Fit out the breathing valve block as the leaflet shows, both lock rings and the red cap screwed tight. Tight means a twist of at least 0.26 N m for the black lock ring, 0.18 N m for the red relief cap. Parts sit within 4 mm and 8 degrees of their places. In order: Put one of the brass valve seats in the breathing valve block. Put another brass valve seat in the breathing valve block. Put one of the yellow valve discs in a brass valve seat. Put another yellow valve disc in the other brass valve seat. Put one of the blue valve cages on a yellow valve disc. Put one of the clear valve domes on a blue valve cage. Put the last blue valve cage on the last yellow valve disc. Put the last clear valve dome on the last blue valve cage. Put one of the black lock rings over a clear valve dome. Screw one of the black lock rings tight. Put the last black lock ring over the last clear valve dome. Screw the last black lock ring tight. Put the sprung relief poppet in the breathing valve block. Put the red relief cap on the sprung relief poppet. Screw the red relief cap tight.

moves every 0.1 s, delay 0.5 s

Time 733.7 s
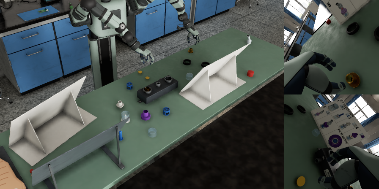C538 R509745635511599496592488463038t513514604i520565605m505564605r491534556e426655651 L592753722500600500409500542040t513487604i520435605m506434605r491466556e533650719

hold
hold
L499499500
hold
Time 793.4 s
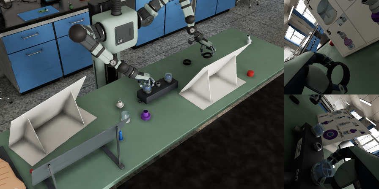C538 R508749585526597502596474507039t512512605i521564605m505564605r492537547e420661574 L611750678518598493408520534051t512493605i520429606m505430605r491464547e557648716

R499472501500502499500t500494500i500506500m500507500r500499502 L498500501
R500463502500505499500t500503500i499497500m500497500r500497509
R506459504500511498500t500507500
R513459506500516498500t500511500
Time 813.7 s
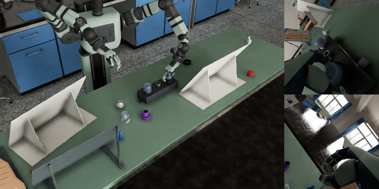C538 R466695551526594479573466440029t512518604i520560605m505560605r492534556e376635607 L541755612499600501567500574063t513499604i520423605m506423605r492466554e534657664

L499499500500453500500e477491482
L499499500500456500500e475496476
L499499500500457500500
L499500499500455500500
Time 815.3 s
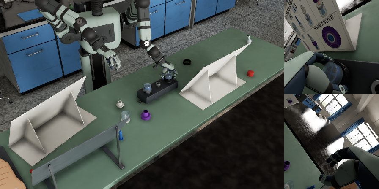C538 R466695551526594479573466440029t512518604i520560605m505560605r492534556e376635607 L541755612500600500400500493054t513494604i520428605m506428605r492466555e499648643

L501499501499545499500t500475495i499515498m500514497r500500498e537495533
L501499501499543499500r500500498
L501498501500543499500r500500498
L501498501500545499500
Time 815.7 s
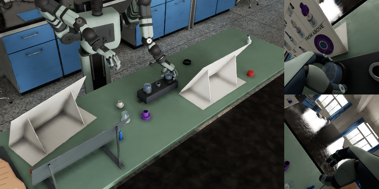C538 R466695551526594479572466440029t512518604i520560605m505560605r492534556e376635607 L541755612500600501405500531051t513492604i520429605m505428605r492466553e501646647

L501499501500549500500t500476497i499512499m500512498r500500498
L501498501499553500500t500478497i499511499m501510498
L501498501499555499500t499480497i499510499m501509498r500499498
L501499500500555499500t499482498
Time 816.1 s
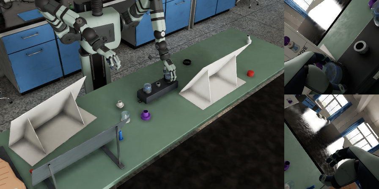C538 R466695551526594479572466440029t512518604i520560605m505560605r492534556e376635607 L541755612500600500446500584051t513492604i520430605m505429605r492466551e517643661

L501499500500555500500i498510499r500499499
L501498500500555500500r500499499
L501499501500555499500t498481498
L500499501500555499500t498479497i499512499m500510498
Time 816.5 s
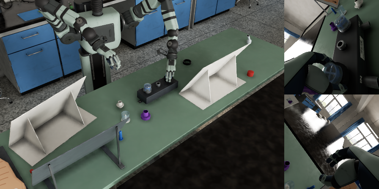C538 R466695551526594478573466440029t512518604i520560605m505560605r492534556e376635607 L540755612500600500519500598051t514492604i521429605m505429605r492466549e531649672

L500499501500555499500t498478497i499513499m500512498
L500499501500554499500t499477497i499514499
L500499501501554499500
L500499501501548499500t500478497
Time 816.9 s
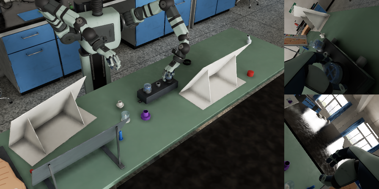C538 R466695551526594478572466440029t512518604i520560605m505560605r492534556e376635607 L541755612500600500586500551051t514492604i520429605m506428605r492464547e535659666

L500499501501528499500
Lt497477496m500513498
hold
L500499501500500500500
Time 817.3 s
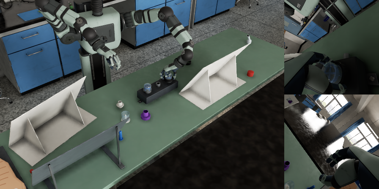C538 R466695551526594478573466440029t512518604i520560605m505560605r492534556e376635607 L541755612500600499592500462051t514492605i520429605m505428605r492464547e533672650

hold
L499499501
L499499501500497500500t502471494i498517498m500517496
L499499501500490500500t503465491i498520497m500520495
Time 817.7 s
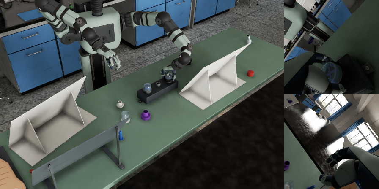C538 R466695551526594478573466440029t512518604i520560605m505560605r492534556e376635607 L541755612500600500580500440051t512492605i521429605m506428605r492464547e530675646

L499499501500483500500
L499499501500481500500
L499499500500481500500i497520497
L500499500500482500500t505465491
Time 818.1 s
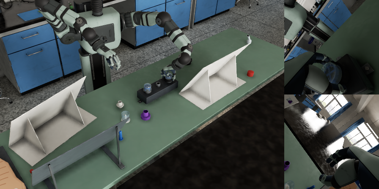C538 R466695551526594478573466440029t512518604i520560605m505560605r492534556e376635607 L541755612500600500581500441051t512492605i521429605m505428605r492464547e530675646

L500499500500484500500
L500499500500486500500
L500499500500490500500
L500499500500495500500t506465490
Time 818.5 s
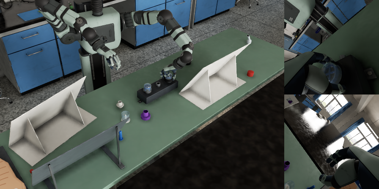C538 R466695551526594478573466440029t512518604i520560605m505560605r492534556e376635607 L541755612500600500593500462050t511491605i521430605m506428605r492464547e533673650

hold
hold
L500499500499496500500
L500499500499493500500t508465491m498520495
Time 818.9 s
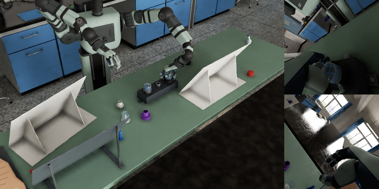C538 R466695551526594478573466440029t512518604i520560605m505560605r492534556e376635607 L541755612500600501599501485050t511491605i521429605m507428605r492464547e535670654

L500499500500491500500
L500499500500491500500
L500499500
hold
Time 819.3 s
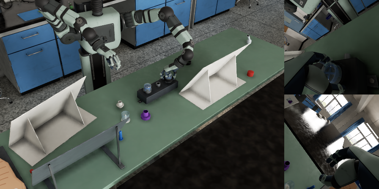C538 R466695551526594478573466440029t512518604i520560605m505560605r492534556e376635607 L541755612499600500599501487050t511491604i521429605m507428605r492464547e535670654

hold
L500499501500497500500
L500499501500494500500t501464490
L500499501500493500500
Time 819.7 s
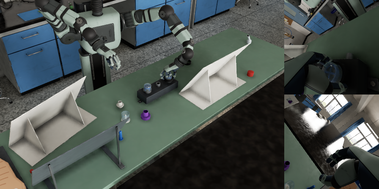C538 R466695551526594479573466440029t512518604i520560605m505560605r492534556e376635607 L541755612499600500600501498050t515491605i520429605m505429605r492464547e535669655

L500499501500494500500
L500499501500496500500
Lt500464490
hold
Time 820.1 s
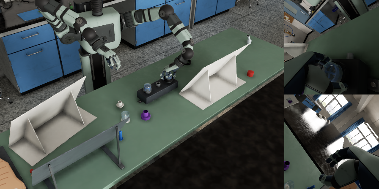C538 R466695551526594479573466440029t512518604i520560605m505560605r492534556e376635607 L541755612500600500600500502050t516491605i520429605m505429605r492464547e535668656

hold
Lt499481497i499511499m500510498
Lt501500500i500501500m500501500
Lt500501500i500499500m500499500
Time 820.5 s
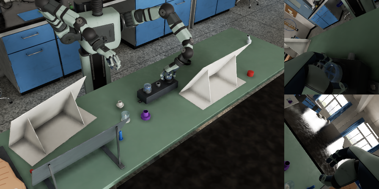C538 R466695551526594478573466440029t512518604i520560605m505560605r492534556e376635607 L541755612500600500600500510050t516491605i520429605m505429605r492464547e535667657

hold
Lt499500500i499500500m500499500
Lt497498500m500501500r500502508
Lt497493500i500503500m500503500
Lt498491499i500504500m500505499r500501503
Lt500496500i500502500m500502500r500499498
L499498501t501502500i499500500m500499500r500499496
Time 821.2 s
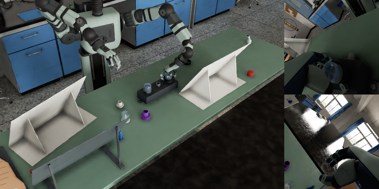C538 R466695551526594479573466440029t512518604i520560605m505560605r492534556e376635607 L541755612500600500600500510055t516494605i520427605m505426605r492464547e535667657

L499495501500496500500i500499500
L499492501500489500500t500502500i500499500m500499500
L499490501500484500500t500502500i500498500m500499500r500500499
L499490501500482500500t500502500m500498500
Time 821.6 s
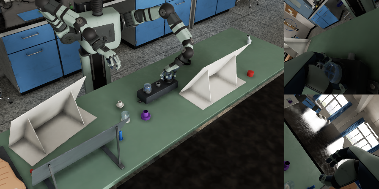C538 R466695551526594478573466440029t512518604i520560605m505560605r492534556e376635607 L541755612500600500600500510053t514492604i520426605m505427605r492466553e535667657

L499492501500476500500t498497500i500504500m500504500r500501506e501485517
L499496501500466500500t498497500i500502500m500502500
L499499501500460500500t499493500i500503500m500503499r500500503
L499499501500458500500t499499500i500502500m500502500r500500502
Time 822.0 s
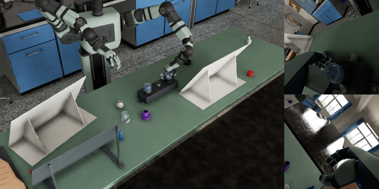C538 R466695551526594479573466440029t512518604i520560605m505560605r492534556e376635607 L541753612500600500598500521057t515494605i520425605m505425606r492465550e535664659

L499499501500458500500t500499500r500500501
L499499500500458500500t500502500i500502500m500502500
L499499500500458500500t500501500
L499499500499458500500
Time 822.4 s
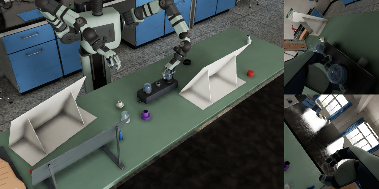C538 R466695551526594479573466440029t512518604i520560605m505560605r492534556e376635607 L541751612500600500580500561053t513492605i520427605m505427606r492466555e535657666

L499498500499467500500
L499498500500485500500
L500499500500497500500
L500500501
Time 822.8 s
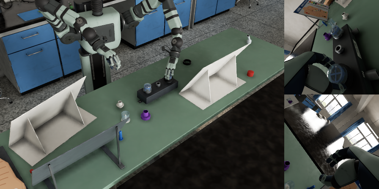C538 R466695551526594478573466440029t512518604i520560605m505560605r492534556e376635606 L541751612500600501526500597050t513491605i520429605m505429605r492466556e531649674

Lt500497500i500503500m500503500
Lt500494500i500507500m500507500
Lt500491500i500510500m500510500
Lt500489500i500511500m500511500
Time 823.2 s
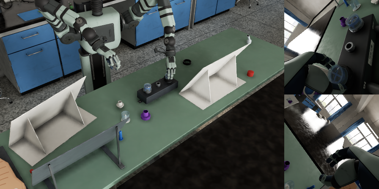C538 R466695551526594479572466440029t512518604i520560605m505560605r492534556e376635606 L541751612500600500488500599049t513491605i520430605m505430605r492466556e526644673

Lt500497500i500500499m500499500
L499500501t501493499i499501499m500499499r500500497
hold
Lt501491499i499506500m500504499
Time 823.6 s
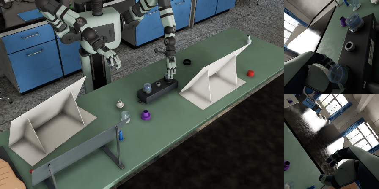C538 R466695551526594478573466440029t512518604i520560605m505560605r492534556e376635606 L541751612500600500489500599041t513488605i520434605m505434605r492466556e527644673

Lt500493499m500505499r500500498
hold
Lt500492499r500500498
L499499501500498500500
L499499501500495500500i500505499r500500498
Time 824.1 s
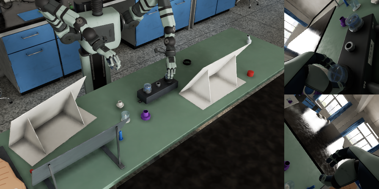C538 R466695551526594478573466440029t512518604i520560605m505560605r492534556e376635606 L541751612500600500489500599040t513486605i520434605m505435605r492466553e527644673

L499500500500492500500
L499500500500491500500
L499499501500492500500r500499499
L499499501500493499500
L500499500500495499500
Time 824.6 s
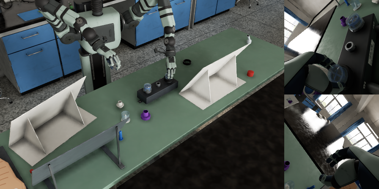C538 R466695551526594478573466440029t512518604i520560605m505560605r492534556e376635606 L541751612500600500486500599039t513487605i520435606m505436605r492466551e526644673

L500499500500498500500
hold
hold
Lt502488498i499507499m500505499
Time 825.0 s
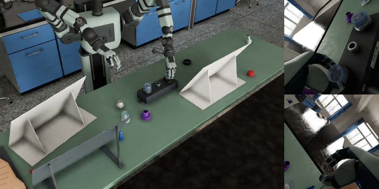C538 R466695551526594478573466440029t512518604i520560605m505560605r492534556e376635606 L541751612500600500474500597039t512487605i520435605m505436605r492465549e524643672

L499498501t503477495i499512498m500510498
Lt504466489i498518496m500516495
Lt504464487i498519495m500517494r500499499
L499498501t504464487i498520495m500517494
L499497501r500499499
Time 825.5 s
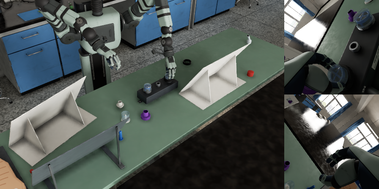C538 R466695551526594478573466440029t512518604i520560605m505560605r492534556e376635606 L541751612500600500471500596039t512487605i520435605m505436605r492465549e523642671

L499496501i497520495
L499495500500501500500
L499495500499506500500
L499496501499512499500
L499496501500521499500
L499496500500529500500
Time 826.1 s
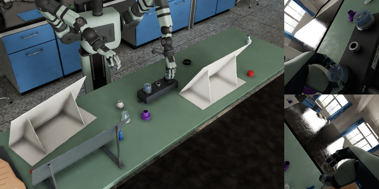C538 R466695551526594479573466440029t512518604i520560605m505560605r492534556e376635606 L541751612500600500471500596036t513485605i521436605m505437605r492464548e523642671

L499496500499533500500
L499496501499534500500
L498496501500533500500
L498495501500533499500
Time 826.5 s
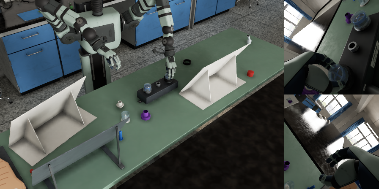C538 R467695551526594479573466440029t512518604i520560605m505560605r492534556e376635607 L541750612500600500484500599036t514485605i520435605m505437605r492464547e526644673

L498495501499533499500
L499496501499533500500
L499495502500532500500
L499495502500532499500
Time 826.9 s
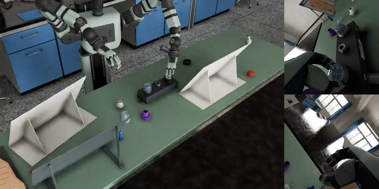C538 R467695551526594478573466440029t512518604i520560605m505560605r492534556e376635607 L541750612500600500528500596036t515485605i520435605m505437605r492464547e531648674

L498496502500528499500t501466487m500518493r500500499
L499495502500524500500
L499495502501522500500
L499496502501522499500
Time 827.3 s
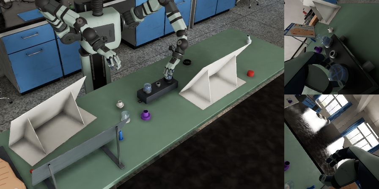C538 R467695551526594479573466440029t512518604i520560605m505560605r492534556e376635607 L541750612500600500571500570036t515485605i520435605m505437605r492464547e534654670

L499495502500522499500
L499495503500522500500
L499496503500522500500
L499496503500523499500
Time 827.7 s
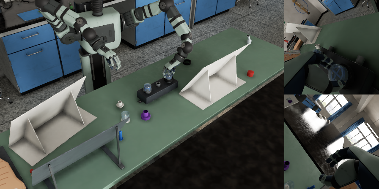C538 R466696550526594479573466440029t512518604i520560605m505560605r492534556e376635607 L541750612500600499594501533036t515484605i520435605m504437605r492464547e535660663

L499496503501523499500t499466487
L500496504501522499500
L500496504500522499500
L500496504500522499500t494466487i499522494
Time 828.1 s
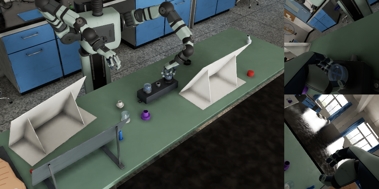C538 R466696550526594479573466440029t512518604i520560605m505560605r492534556e376635607 L541750612499600499600501495036t515484605i520435605m504437605r492464547e535666656

L501496505501517499500
L501496505501512499500t491466487
L499499502499495500500
Lt488466487
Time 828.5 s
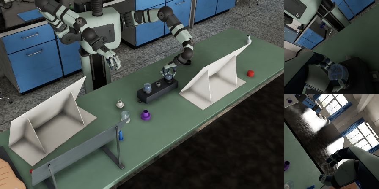C538 R466696550526594479572466440029t512518604i520560605m505560605r492534556e376635607 L541750611499600500594500465036t518484605i519435605m503438605r492464547e533669652

hold
hold
Lt489465487i499521495
L499500502t494482496i500511499m501509498
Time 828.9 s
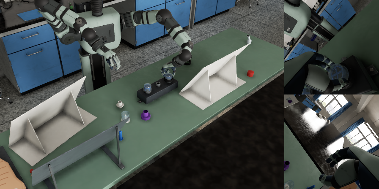C538 R466696550526594479572466440029t512518604i520560605m505560605r492534556e375635607 L540750611499600499583500444035t521484604i519435605m502439605r492464547e531671648

L500501502501499500500t501500500i499500500m500501500
L500501503501498500500t500501500i499500500m500499500
L500502504i500499500
L500502505t499500500m500499500
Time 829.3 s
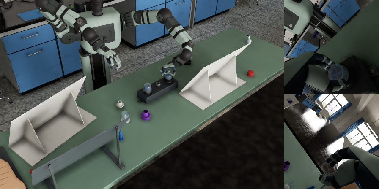C538 R466695551526594478573466440029t512518604i520560605m505560605r492534556e376635607 L540750611499600498587500451036t518484605i519435605m503438605r492464547e532671650

L500501504t499500500i500499500
L500500502500490500500t499504500i500496500m500496500
L499499501500473500500t497509499i500492499m501492499r500501504
L499499501500462500500t496510500i501490500m502487499r500503505
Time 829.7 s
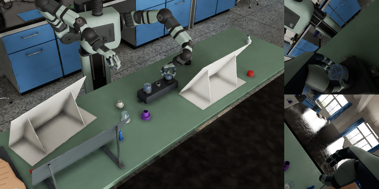C538 R466695551526594478572466440029t512518604i520560605m505560605r492534556e376635607 L540750611499600499588500452039t519486605i519433606m502437606r492464547e532671650

L499499502500459500500t496508500i501491500m503490500r500502506
L499501501500464500500m502496500r500501505
L499503501500476500500i500499500
L499506500500484500500t499500500i500502500r500500502
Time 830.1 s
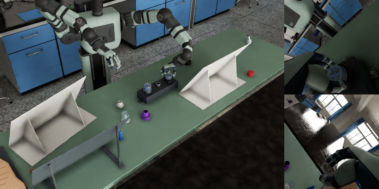C538 R466696551526594479573466440029t512518604i520560605m505560605r492534556e376635607 L541751612499600499593500463045t518489605i519431606m502433606r492464547e533669653

L499507500500487500500
L499506501500490500500t499497500i500502500m500503500
L499505501t499494500i500505500m500507500
L499503501t500491500i500508500m500510500
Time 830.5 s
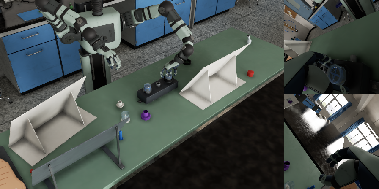C538 R466695551526594478573466440029t512518604i520560605m505560605r492534556e376635607 L541751612500600499598500518065t514498605i520421605m505422605r492466554e534662660

Lt500489500i500510500
Lt500501500i500503500m501500500
Lt500488499i499504500m500506499r500500499
Lt501473495i499511499m500513497r500500498
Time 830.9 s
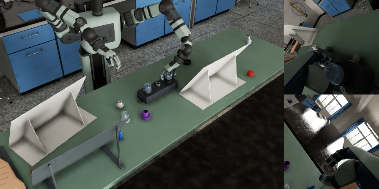C538 R466696551526594479573466440029t512518604i520560605m505560605r492534556e376635606 L541754612501600499594500534062t513498605i520423605m505424605r492466555e535662661

Lt503463491i498517498m500518496r500500497
Lt502465491m500518496
L499499501500503500500t502464490i498520497m500521495r500500498
L499499501500509500500r500500498
L499499501500514500500i499520497r500500498
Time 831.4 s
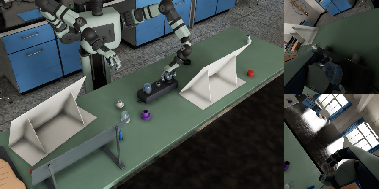C538 R466695551526594478573466440029t512518604i520560605m505560605r492534556e376635607 L541755612501600499594500535053t513494605i520428606m505428605r492466555e535662660

L499500501500515500500
L499500502500515500500t497464490r500500498
L499499503500516500500
L499500504500514500500t493464490m501518496r500499498
